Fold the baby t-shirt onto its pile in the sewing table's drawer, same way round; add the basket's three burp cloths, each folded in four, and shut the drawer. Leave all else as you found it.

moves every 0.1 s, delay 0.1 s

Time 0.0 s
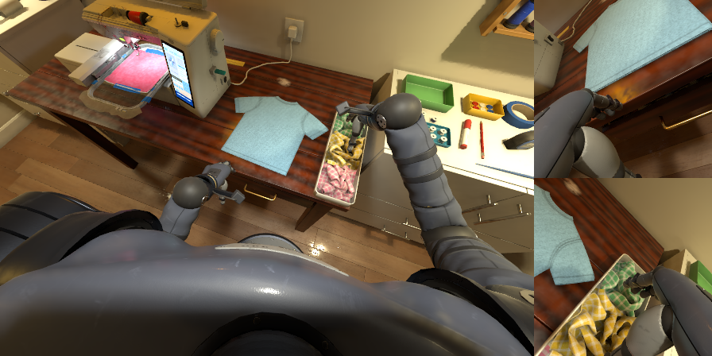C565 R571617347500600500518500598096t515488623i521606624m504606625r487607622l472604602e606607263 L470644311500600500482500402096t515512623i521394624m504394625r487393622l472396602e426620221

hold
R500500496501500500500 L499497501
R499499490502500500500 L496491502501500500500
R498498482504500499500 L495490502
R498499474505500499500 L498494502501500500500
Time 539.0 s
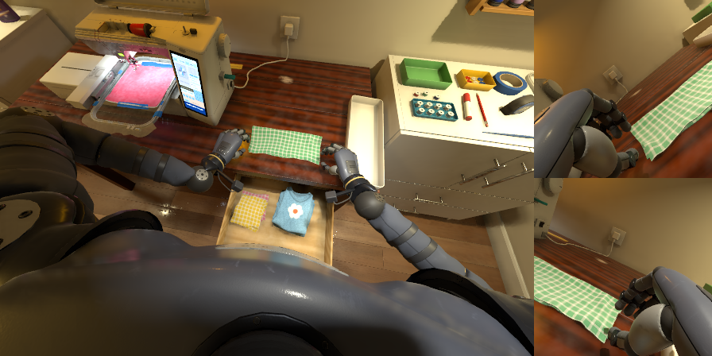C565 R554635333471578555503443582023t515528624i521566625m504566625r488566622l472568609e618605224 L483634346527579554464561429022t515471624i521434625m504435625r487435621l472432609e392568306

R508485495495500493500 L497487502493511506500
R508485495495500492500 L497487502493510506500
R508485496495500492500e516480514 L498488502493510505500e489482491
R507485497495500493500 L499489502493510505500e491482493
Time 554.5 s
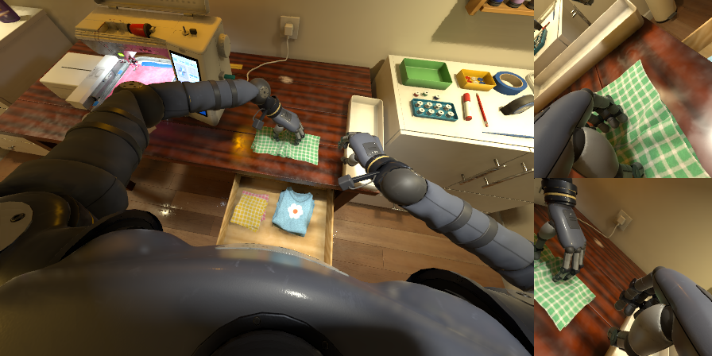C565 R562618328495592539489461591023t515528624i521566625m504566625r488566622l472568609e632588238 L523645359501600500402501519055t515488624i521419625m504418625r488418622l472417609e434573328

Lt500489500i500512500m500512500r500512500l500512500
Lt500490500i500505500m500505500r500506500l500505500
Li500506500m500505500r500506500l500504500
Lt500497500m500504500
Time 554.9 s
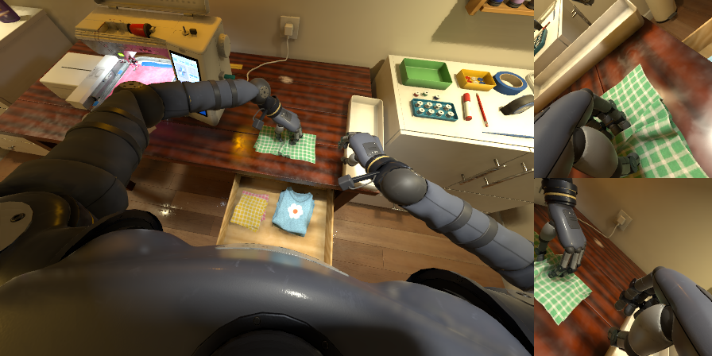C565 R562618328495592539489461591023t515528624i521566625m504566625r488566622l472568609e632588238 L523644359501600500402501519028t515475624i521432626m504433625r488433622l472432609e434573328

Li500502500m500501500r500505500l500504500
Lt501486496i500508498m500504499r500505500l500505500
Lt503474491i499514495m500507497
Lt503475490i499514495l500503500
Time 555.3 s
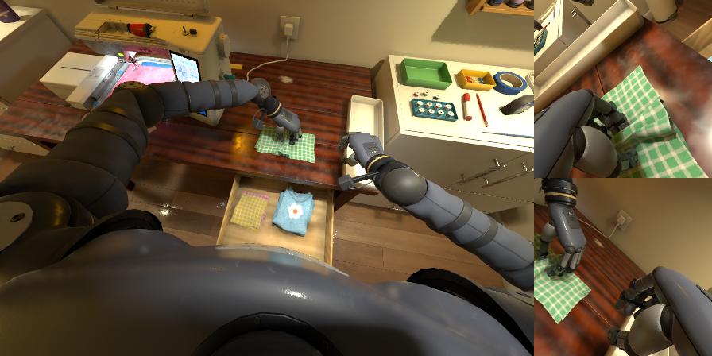C565 R562618328495592539489461591023t515528624i521566625m504566625r488566622l472568609e632588238 L523644359501600500402501519018t515470624i521436625m504436625r488439622l472436609e434573328

Lt501489496i500507498m500504499r500502500l500502500
Lt501496499i500504499m500502500
Lt500499500i500503499m500501500r500502500l500502500
Lt500501501i500502500m500501500r500502500l500502500
Lt500503502i500501501m500500501
Lt500504502i500500501
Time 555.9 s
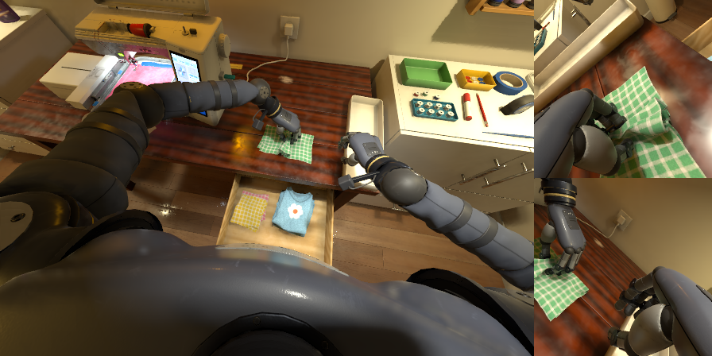C565 R562618328495592539489461591023t515528624i521566625m504566625r488566622l472568609e632588238 L523645359501600500402501519003t516459622i521442624m504440624r488443622l472441609e434573328

Lr500502500l501502500
Lt500503501
Lr500502500
Ll500501500
Lt500502501
Lt500503501i500499501
hold
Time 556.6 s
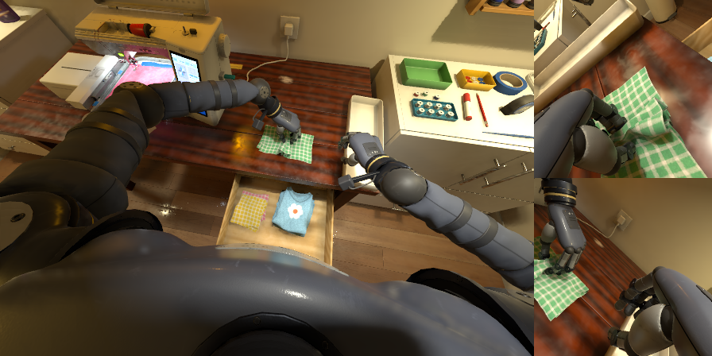C565 R562618328495592539489461591023t515528624i521566625m504566625r488566622l472568609e632588238 L523645359501600500402501519006t516463623i520443625m504440625r488445622l473443609e434573328

hold
Lt500501500m500501500r500501500l500501500
Lt500494500i500505499m500507499r500499500l500498500
hold
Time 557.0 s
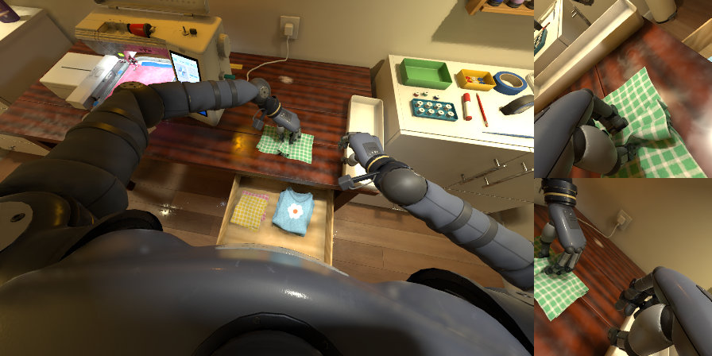C565 R562618328495592539489461591023t515528624i521566625m504566625r488566622l472568609e632588238 L523645359502600500402501519007t515464624i520443625m504441625r488446622l472444609e434573328

hold
Lm500503499
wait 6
L500501500
L500499500
L500496500
L500493500
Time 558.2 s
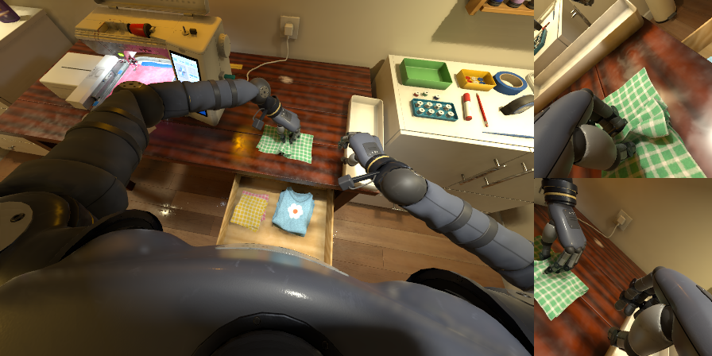C565 R562618328495592539489461591023t515528624i521566625m504566625r488566622l472568609e632588238 L523644358501600500402501519002t515462625i521445625m504446624r488445622l472442609e434572328

L500490500e498492502
L499489500e499491503
L500490500
L500492500
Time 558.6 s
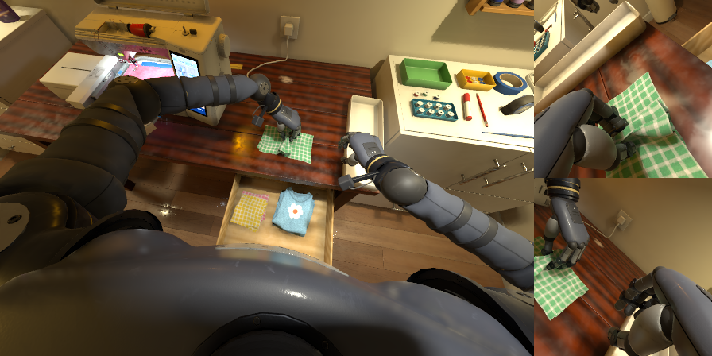C565 R562618328495592539489461591023t515528624i521566625m504566625r488566622l472568609e632588238 L522641359501600500402501519002t515462625i521445625m504446624r488445622l472442609e433570328

L500494500
L500495500
hold
hold
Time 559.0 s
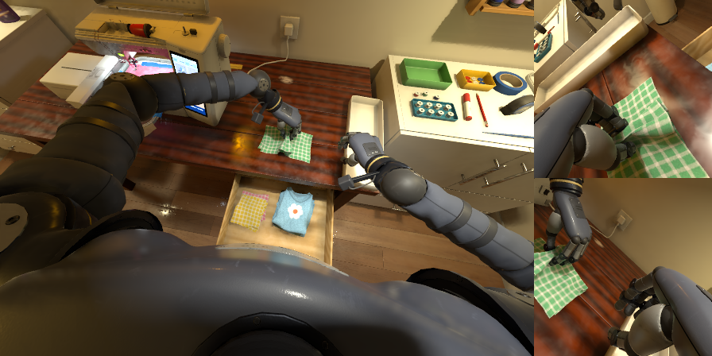C565 R562618328495592539489461591023t515528624i521566625m504566625r488566622l472568609e632588238 L522638358501600500402501519002t515462625i521445625m504446624r488445622l472442609e433568329

hold
L500497500
L500493500
L500489500500499500500
